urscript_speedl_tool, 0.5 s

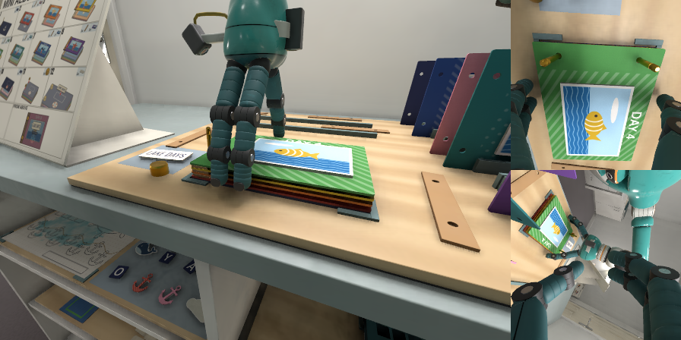R 235 -107 255, -91 31 -29, -18 -89 -41, 28, tips 0 -23 145, 12 22 146, -12 22 147. L 7 83 243, 2 100 0, 37 -1 93, 126, tips 0 81 142, 12 -79 143, -12 -79 144. Base. Head 13 25. Camera 898, 0 42 91, 100 0 0

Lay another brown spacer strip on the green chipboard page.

speedl(in_tool([0.000, 0.000, 0.000, 0.00, 0.00, 0.00]), a=5) # right
rq_move(198) # right
set_thumb([0.000, 0.000, 0.000]) # right
set_index([0.000, 0.000, 0.000]) # right
set_middle([0.000, 0.000, 0.000]) # right
speedl(in_tool([-0.003, 0.000, -0.129, 0.00, 0.00, 0.00]), a=5) # left
rq_move(0) # left
set_thumb([0.000, 0.000, 0.000]) # left
set_index([0.000, 0.000, 0.000]) # left
set_middle([0.000, 0.000, 0.000]) # left
set_base([0.000, 0.000, 0.000])
set_head([0.00, 0.00])
